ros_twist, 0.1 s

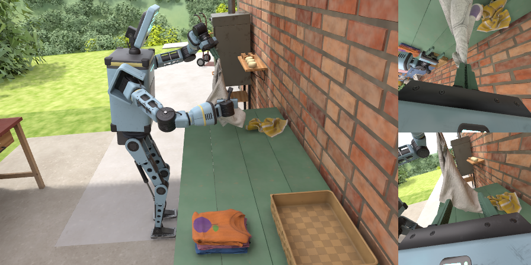R 541 -234 1116, 13 98 -15, 99 -13 0, 60. L 512 23 1306, 44 -44 -78, 82 56 15, 3. Base. Camera 380 -1815 1717, -1 89 -45, 100 -3 -9

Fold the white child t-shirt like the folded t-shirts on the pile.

right_twist: {linear: {x: -0.014, y: 0.000, z: -0.052}, angular: {x: 0.00, y: 0.00, z: 0.00}}
right_gripper: {position: 0.060}
left_twist: {linear: {x: -0.024, y: 0.005, z: -0.039}, angular: {x: 0.38, y: -0.08, z: -0.32}}
left_gripper: {position: 0.005}
cmd_vel: {linear: {x: 0.000, y: 0.000}, angular: {z: 0.00}}
